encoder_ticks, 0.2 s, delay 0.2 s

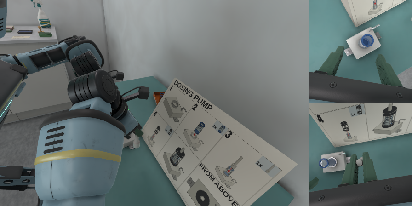R joints 126 38 -66 113 -107 97 58, 561 -140 172, 49 11 -86, 22 -98 0, 11. L joints 137 25 -85 111 -100 81 58, 520 14 131, 39 -22 -89, -51 -86 -1, 64. Torso joints 263. Base. Camera 477 -435 515, 33 73 -60, 93 -35 9
3482,2476,1294,3332,828,3149,2705,11,3606,2330,1079,3315,910,2967,2706,64,263,0,0,2048

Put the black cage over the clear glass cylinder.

3504,2343,1289,3269,838,3134,2668,0,3620,2446,1079,3328,1092,3076,2593,64,265,0,0,2048
